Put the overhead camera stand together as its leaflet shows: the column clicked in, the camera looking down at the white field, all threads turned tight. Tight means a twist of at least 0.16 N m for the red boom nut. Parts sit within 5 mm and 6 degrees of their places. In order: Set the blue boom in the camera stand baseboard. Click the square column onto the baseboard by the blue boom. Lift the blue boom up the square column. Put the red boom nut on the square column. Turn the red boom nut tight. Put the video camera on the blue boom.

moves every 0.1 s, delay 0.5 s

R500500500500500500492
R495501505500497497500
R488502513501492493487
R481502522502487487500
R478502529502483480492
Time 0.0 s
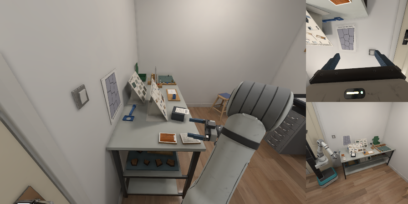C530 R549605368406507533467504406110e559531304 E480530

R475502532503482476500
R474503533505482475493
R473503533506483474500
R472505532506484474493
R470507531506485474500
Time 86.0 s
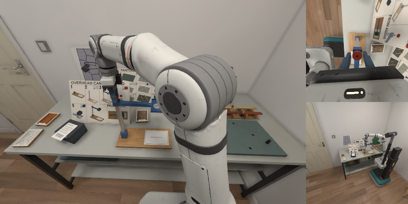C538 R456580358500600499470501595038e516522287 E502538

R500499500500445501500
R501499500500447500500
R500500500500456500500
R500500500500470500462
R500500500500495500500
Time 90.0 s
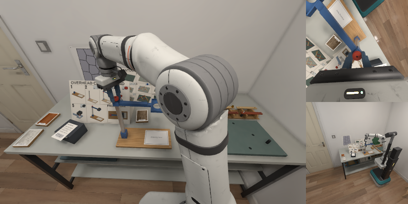C538 R456581358500600500441500419027e516522287 E502538

R500500500500461500500
R500500500500451500500
R500499500500446500500
R500500500500445500500
R501500499500445500500
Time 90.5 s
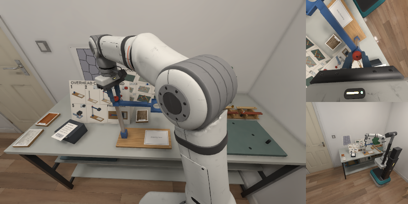C538 R456581358501600499456500410035e516522287 E502538

R500500499499445500500
R500500500499445500500
R500500501500445501500
R500499500500445501500
R500499500500445500500
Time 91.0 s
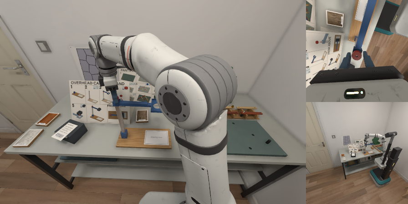C538 R456581358501600500550499414038e516522287 E502538

R500500500500445500500
R500500500500445500500
R500500500500445500500
R500500500500444500500
R500500500500444500500
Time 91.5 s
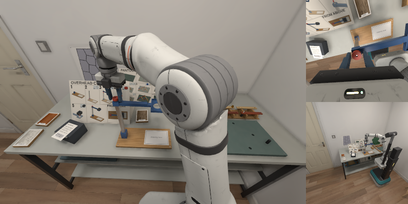C538 R456580358500600499600500500038e516522287 E502538

R501500500500445500500
R500500500500445500500
R500500500500445500500
R500500499500445500500
R500500500500445500500
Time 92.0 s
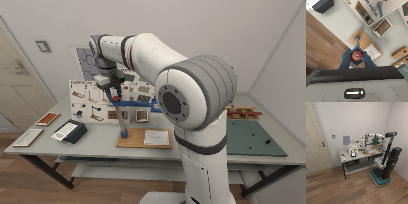C538 R456581358500600499550501587038e516522287 E502538

R500499500500445501500
R500499500500445501500
R500500500500445500500
R500500500500445500500
R500500500500445500500
